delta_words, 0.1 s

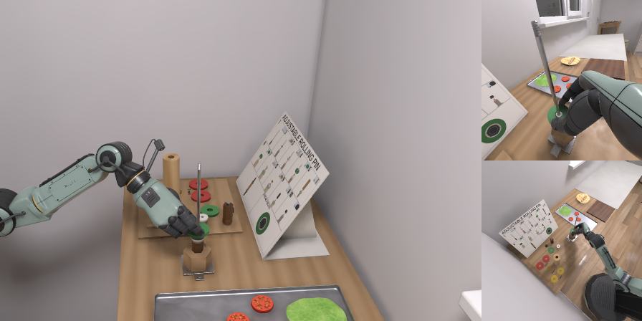R -72 712 1006, 62 74 26, 39 0 -92, 20, tips 19 28 149, 21 82 151, 8 53 79, -13 50 71. Camera 1643, 3 46 89, 100 -6 0

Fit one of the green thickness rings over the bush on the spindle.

R down 1 close 14t500506499i501494499m499500500r500500500
